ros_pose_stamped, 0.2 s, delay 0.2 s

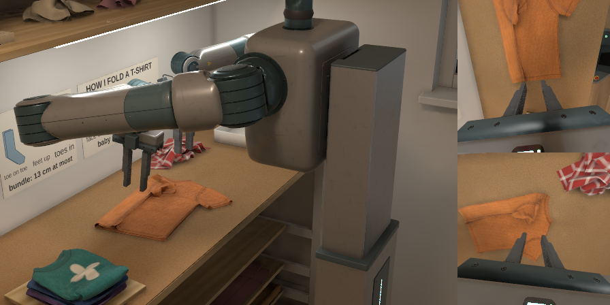R 531 -235 151, 4 5 -100, -17 -98 -5, 39. L 503 45 146, 13 1 -99, -98 -15 -13, 39. Base. Camera -535 1322 892, 47 -80 -37, -87 -50 -1
right_pose: {position: {x: 0.5309, y: -0.2351, z: 0.1511}, orientation: {x: -0.996, y: 0.085, z: -0.016, w: 0.025}}
right_gripper: {position: 0.0392}
left_pose: {position: {x: 0.5025, y: 0.0448, z: 0.1465}, orientation: {x: -0.757, y: 0.651, z: -0.046, w: 0.049}}
left_gripper: {position: 0.0390}
base: {forward: 0.0000, left: 0.0000, turn_left: 0.000}

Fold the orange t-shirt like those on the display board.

right_pose: {position: {x: 0.4985, y: -0.2327, z: 0.1469}, orientation: {x: -0.998, y: -0.060, z: -0.024, w: 0.009}}
left_pose: {position: {x: 0.4812, y: 0.0433, z: 0.1384}, orientation: {x: -0.757, y: 0.650, z: -0.041, w: 0.050}}
base: {forward: -0.0001, left: 0.0000, turn_left: 0.000}
